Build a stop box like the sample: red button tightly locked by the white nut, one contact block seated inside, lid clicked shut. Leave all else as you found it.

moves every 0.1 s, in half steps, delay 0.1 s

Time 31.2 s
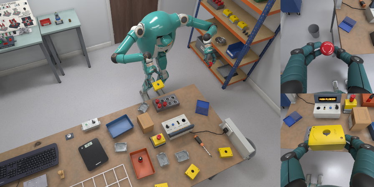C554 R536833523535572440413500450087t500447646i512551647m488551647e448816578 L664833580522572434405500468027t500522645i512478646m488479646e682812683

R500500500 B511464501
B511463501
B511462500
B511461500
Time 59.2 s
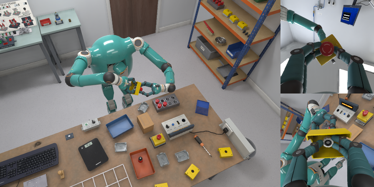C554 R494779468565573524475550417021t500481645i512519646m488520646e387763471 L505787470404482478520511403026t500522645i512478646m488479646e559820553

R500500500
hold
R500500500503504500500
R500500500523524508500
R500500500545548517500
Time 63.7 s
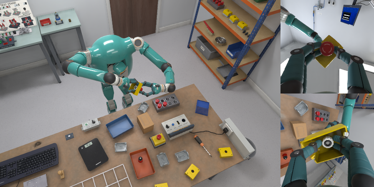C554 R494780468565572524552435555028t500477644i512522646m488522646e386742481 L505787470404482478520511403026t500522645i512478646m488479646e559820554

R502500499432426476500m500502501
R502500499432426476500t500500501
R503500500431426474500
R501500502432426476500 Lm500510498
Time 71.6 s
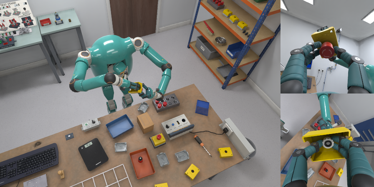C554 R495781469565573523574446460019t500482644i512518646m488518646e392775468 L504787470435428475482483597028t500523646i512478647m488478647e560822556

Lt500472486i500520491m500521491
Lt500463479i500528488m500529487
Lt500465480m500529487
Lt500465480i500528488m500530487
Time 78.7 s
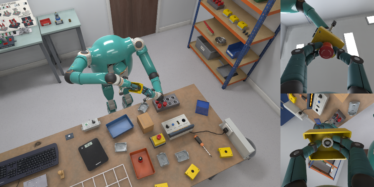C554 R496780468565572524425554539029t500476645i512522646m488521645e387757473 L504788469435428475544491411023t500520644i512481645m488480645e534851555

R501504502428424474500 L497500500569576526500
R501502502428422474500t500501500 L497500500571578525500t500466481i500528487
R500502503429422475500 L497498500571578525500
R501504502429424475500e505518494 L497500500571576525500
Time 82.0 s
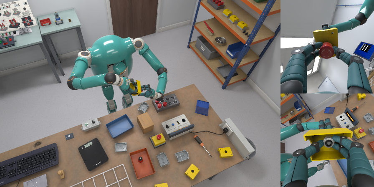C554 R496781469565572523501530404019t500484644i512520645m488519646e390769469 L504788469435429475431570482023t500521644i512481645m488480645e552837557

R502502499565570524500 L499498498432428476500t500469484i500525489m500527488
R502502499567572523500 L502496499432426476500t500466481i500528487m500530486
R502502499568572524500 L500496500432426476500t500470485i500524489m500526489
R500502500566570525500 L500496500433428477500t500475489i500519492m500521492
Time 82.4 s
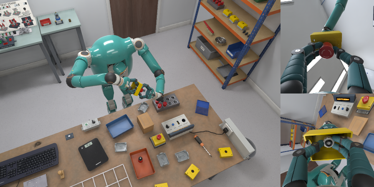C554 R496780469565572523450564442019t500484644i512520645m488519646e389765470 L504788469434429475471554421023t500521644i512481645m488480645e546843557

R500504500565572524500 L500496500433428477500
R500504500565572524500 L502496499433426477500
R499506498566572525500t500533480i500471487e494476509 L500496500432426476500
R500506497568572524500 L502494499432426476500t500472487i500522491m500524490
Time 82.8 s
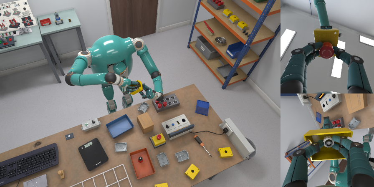C554 R496780469565572523425565510019t500484643i512520646m488519646e388761471 L504788469435428476527508404023t500521644i512481645m488480646e539848556

R500506500568572524500 L502494499433428477500t500468483i500525489m500527488
R500506500566570525500 L500496500433428477500t500465480i500528487m500529486
R500506500566572525500 L500496500433426477500t500465481
R498506501565572524500 L500496500433426477500
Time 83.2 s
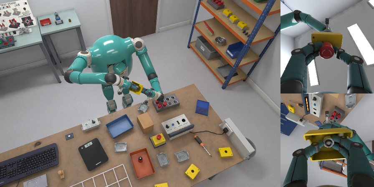C554 R496780468565572524440530574019t500484644i512520646m488519646e387756473 L504788469434428476568457440023t500520644i512481645m488480645e531852554

R498506501565570524500 L498496501433426477500m500529487
R500504503566570525500e501470514 L500496500433426477500
R501506502566572525500 L500496500433426477500
R501504502568572524500 L498496501433426477500
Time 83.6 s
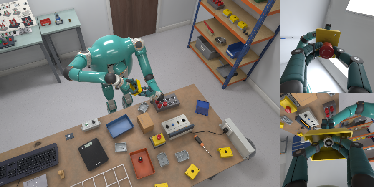C554 R496781468565572524487480597019t500484644i512520646m488519646e387751476 L504788470434428476572431509023t500520644i512481645m488480645e524854552

R500504503568572524500 L497498500432426476500
R500504503562568523500 L496498498435428476500
R500504503548552517500 L496498498452446483500
R501504504531534512500 L496500498470466490500
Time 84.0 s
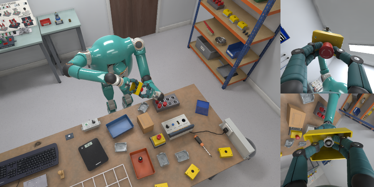C554 R496781468565572523539442572019t500484644i512520646m488519646e386746478 L504787470435428476538441571023t500520644i512481645m488480645e517855549

R502502503523524510500 L496500498478474491500
R502502503522520509500 L496498498480478493500
R504502505516516505500 L496498498485484494500
R502502503510510503500 L496498498491488494500
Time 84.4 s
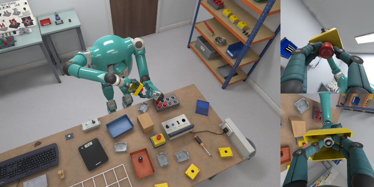C554 R496781468565572524554434552019t500484644i512520646m488519646e387744479 L504788470435428476521453586023t500520644i512481645m488480645e514855549

R501502504508508504500 L496498498492490496500
R502502503508508504500 L496500498493492498500
R504502505507508502500 L496498498493492498500
R504502505505506504500 L496498498495492496500
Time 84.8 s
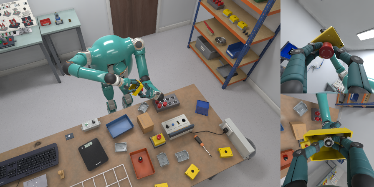C554 R496781468565572523559432544019t500484644i512520646m488519646e387744480 L504788470435428476514458590023t500520644i512481645m488480645e513855548

R501502504507506502500 L494498499495492496500
R502502503507508502500 L496498498493492498500
R502502503507508502500 L496500498492492496500
R502502503507506502500 L496498498494492495500
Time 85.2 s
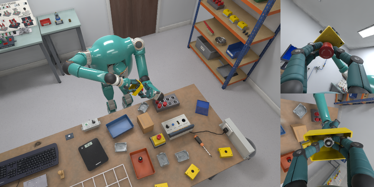C554 R496781468565572523562432538019t500484644i512520646m488519646e386743480 L504788470435428476507462592023t500520644i512481645m488480645e513855548

R502502503508506504500 L496498498495492496500
R504502505508508504500 L496498498493492498500
R504502505512514506500 L494498499486486495500
R502502506518520507500 L494498499482480493500
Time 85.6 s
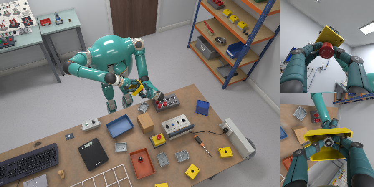C554 R496781468565572523566431529019t500484644i512520646m488519646e387742481 L504788470435428476500468595023t500520644i512481645m488480645e512855548

R502502506520522507500 L494498499480478493500
R502502503520522507500 L496498498478478491500
R502502503516516505500 L496498498484482492500
R502502503511510504500 L496498498491488494500
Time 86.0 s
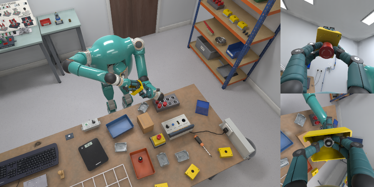C554 R495781468565572523573432508019t500484644i512520646m488519646e387741482 L504788470435428476484482597023t500520644i512481645m488480645e511854547

R500500500500500500500 L500500500500500500500
hold
hold
hold
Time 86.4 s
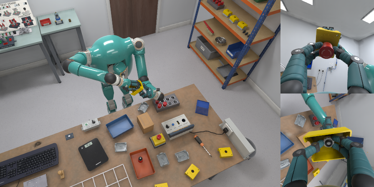C554 R495781468565572523573432507019t500484644i512520646m488519646e387741482 L504788470435428476483483597023t500520644i512481645m488480645e510854547

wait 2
R500500500503504500500 L500500500497496500500
R500500500507506502500 L500500500493494498500
R500500500507508502500 L500500500493492498500
R500500500507508502500t500533481i500471486m500469485 L500500500493492498500
R500500500507508502500 L498500501493492498500
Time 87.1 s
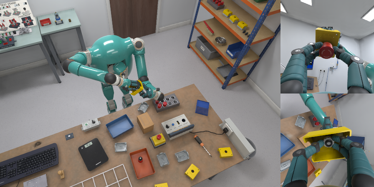C554 R496781468565572523574432503019t500484644i512520646m488519646e387740482 L504788470435428476480486597023t500520644i512481645m488480645e510854547

R500500500499498498500 L500500500503502500500
hold
L500500500500500500500
R500498500501502502500
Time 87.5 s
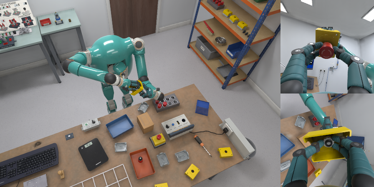C554 R495781468565572523573432504019t500484644i512520646m488519646e387741482 L504788470435428475480485597023t500520644i512481645m488480645e510854547

hold
hold
R500500500503504500500 L500500500497496500500
L500500500496496498500
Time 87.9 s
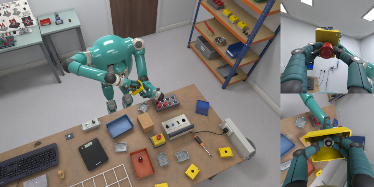C554 R496781468565572523574433503019t500484644i512520646m488519646e387740482 L504788470435428476479486597023t500520644i512481645m488480645e510854547

R500500500504506502500 L500500500494496499500
R500500500506506501500 L500500500494494499500
R500500500
hold
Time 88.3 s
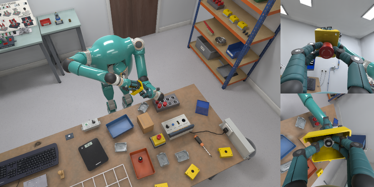C554 R496781468565572523574433500019t500484644i512519646m488519646e387740482 L504788470435428476477488597023t500520644i512481645m488480645e510854547

hold
Rt500521490i500482492m500480492
R500500500504504502500t500504499i500497499m500496499
Rt500499500i500501500m500501500
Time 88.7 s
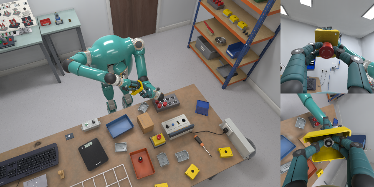C554 R496781468565572523574433500019t500483644i512520646m488519646e387740482 L504788470435428476477488597023t500520644i512481645m488480645e510854547

R499498498500500500500t500498500i500503500m500502500
R486486495493494498500t500498499i500503500m500503500
R472470489490492497500
R451448484490490497500 Lt500467483i500525489m500528488
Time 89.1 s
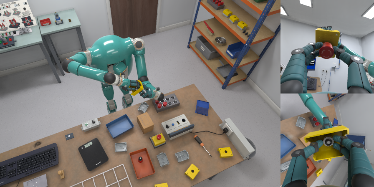C554 R494779468565572523574433503025t500480644i512522646m488522646e386740482 L504788470435428476476489596023t500520644i512481645m488480645e510854547

R433442477490488497500t500494501i500503500m500504500 L501500502502500499500t500473487i500521492m500524491
R418482466484476502500t500490501i500506500m500507500 L510504507510504490500t500476489i500518493m500521492
R411534457477460510500t500491502i500506501 L524512515522508479500
R414570454470452513500t500494501 L538518521533512468500
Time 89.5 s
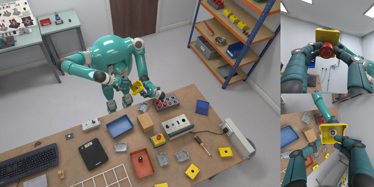C554 R478773462561575525572434521036t500474644i512526646m488527646e378740483 L506789471431433473477485596023t500521644i512481645m488479646e512854548

R421588457462452513500 L547520527543514461500t500474488i500520492m500523491
R423596460458454514500i500501500 L549522533548514457500t500470485i500523490m500526489
R424596462455456513500t500499500e466518498 L548522534550510460500t500467482i500526488m500529487
R429592461451458514500 L545522531553502463500t500465481i500527488m500530486
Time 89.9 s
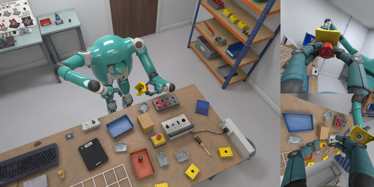C554 R460792452545587521563452561043t500470645i512529647m488530646e371747480 L515794477413466465479461590023t500520644i512481645m488479646e534851555

R433588463448464517500 L544522529553496463500
R435584466444468519500 L545520531554490465500
R439580468442472519500 L544520529553486468500
R443578470443474520500 L543522531555480469500e562448546
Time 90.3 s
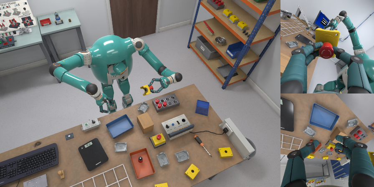C554 R445811444531595496545489588043t500469645i512529647m488530646e362750482 L525799483411506455461437567023t500520644i512481645m488479646e554841565

R446574471444478522500 L543520531554472472500
R454562475448482521500 L541522529551466475500
R463552480456486518500 L540522527547464475500
R472540483468488514500 L539520529543460478500
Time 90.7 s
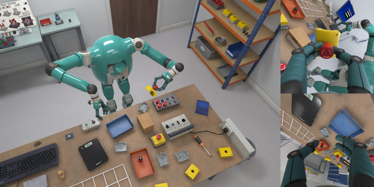C554 R434826437521590463529531591043t500469645i512529647m488530646e354752485 L535805490427543447437428529023t500520644i512481645m488479646e566830575

R480528487477492510500 L539520529542456479500
R488514494486496505500e497500500 L539522529537452480500
Re501494502 L539522529533448481500e520456540
L537520527528444481500e516460535
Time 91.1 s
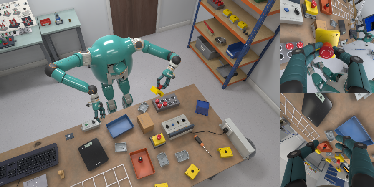C554 R430830435518585451522546586043t500469645i512529647m488530646e352754485 L544810496455569443424437484023t500520644i512481645m488479646e574818586

L537526527524442482500e515462531
L537520527518440481500e513462530
L536524528514438482500
L537520527505438484500
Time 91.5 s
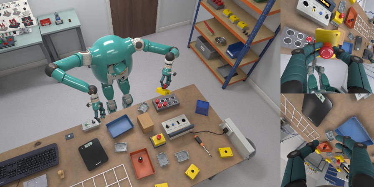C554 R430831435518585451522545586043t500469645i512529647m488530646e353754485 L553815502491582444433453442023t500520644i512481645m488479646e577810593

R500502500 L536526525504438485500
L531522522499446486500
L526516518499454488500
L521512514500464490500t500468483i500525489m500529487
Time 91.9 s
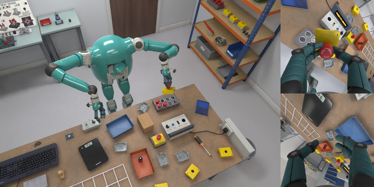C554 R430831435518585451522545586043t500469645i512529647m488530646e353754485 L561820507524582448459460418023t500520644i512481645m488479646e578805597

L514508509500476493500t500473487i500521491m500524490
L508504507500486497500t500476489i500519493m500522491
L502502503
hold
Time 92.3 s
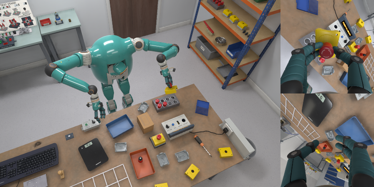C554 R430831435518585451522545586043t500469645i512529647m488530646e353754485 L564822509535581453471462412023t500520644i512481645m488479646e578805596

hold
hold
B501498501
B502495502
B503492504
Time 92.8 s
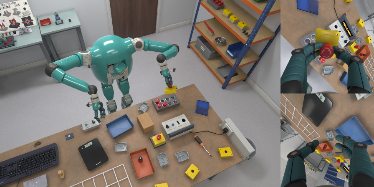C554 R431831434518585451522546586043t500469645i512529647m488530646e353754484 L564822509535581453471462412023t500520644i512481645m488479646e578805595

B505489506
B507485507
B508482508
B509479510
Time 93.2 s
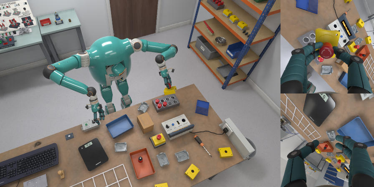C554 R429831430519585451520546587043t500469645i512529647m488530646e351754479 L561822507536581454473462412023t500520644i512481645m488479646e574805594

B510477512
B511474513
B512472514
B513469515
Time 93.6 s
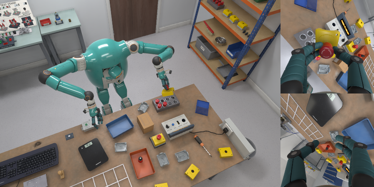C554 R427831421521585452517545587043t500469645i512529647m488530646e347754468 L556822503538581455476462411023t500520644i512481645m488479646e566805590

B514468516
B516466517
B516464517
B516463518
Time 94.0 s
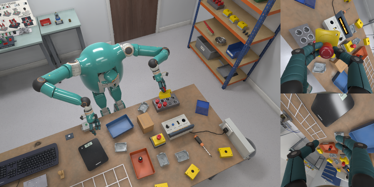C554 R425831409523585453513545588043t500469645i512529647m488530646e343754452 L550822497540581457481462410023t500520644i512481645m488479646e556805585

B517462519
B517462519
B517461519
B518461519
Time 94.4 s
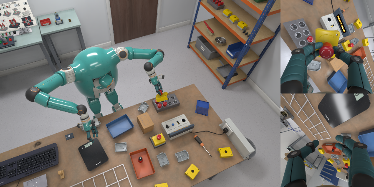C554 R423831394526585454508545589043t500469645i512529647m488530646e338754434 L542822489542581460486462409023t500520644i512481645m488479646e543805578

B518461519
B517462519
B516462518
B516464518
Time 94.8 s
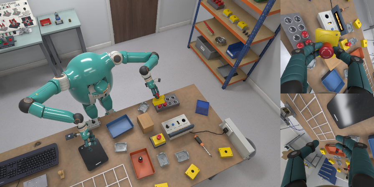C554 R421831379529585456502545589043t500469645i512529647m488530646e335754414 L536822481545581462491462408023t500520644i512481645m488479646e531805570

B516465517
B515467516
B514468515
B513470515
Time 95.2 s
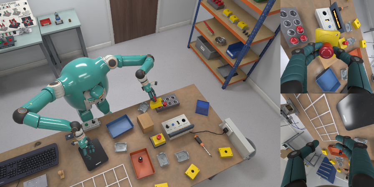C554 R421831366531585457498545589043t500469645i512529647m488530646e333754396 L530822474546581464496462408023t500520644i512481645m488479646e521805562

B512473514
B510476512
B509478511
B508481509
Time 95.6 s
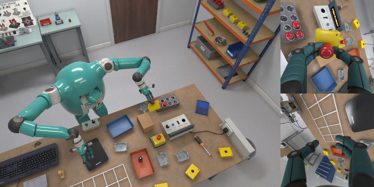C554 R421831356532585459494545589043t500469645i512529647m488530646e332754382 L526822468548581466500462408023t500520644i512481645m488479646e513805555

B507484508
B506487506
B505490505
B503494503
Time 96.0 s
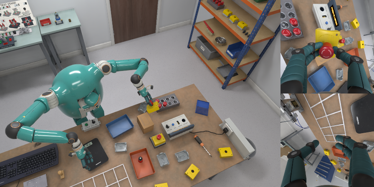C554 R421831351533585459492545589043t500469645i512529647m488530646e332754373 L523822465549581467502462408023t500520644i512481645m488479646e508805551

B501497502
hold
hold
hold
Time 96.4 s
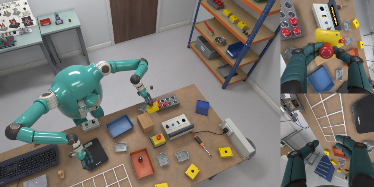C554 R422831350534585460492545589043t500469645i512529647m488530646e332754371 L523822464549581468502462408023t500520644i512481645m488479646e507805550

hold
E497499
E481496
E454489
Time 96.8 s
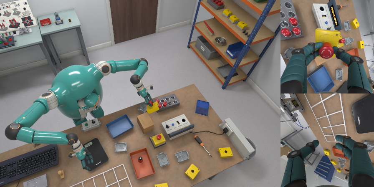C554 R422831350534585460492545589043t500469645i512529647m488530646e332754371 L523822464549581468502462408023t500520644i512481645m488479646e507805550

E421481
E391473
E367467
E353464
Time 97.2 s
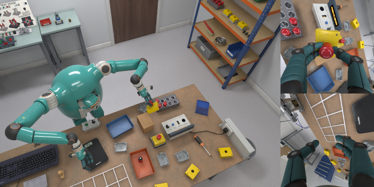C554 R422831350534585460492545589043t500469645i512529647m488530646e332754371 L523822464549581468502462408023t500520644i512481645m488479646e507805550

E349463
E355464
E373468
E399475
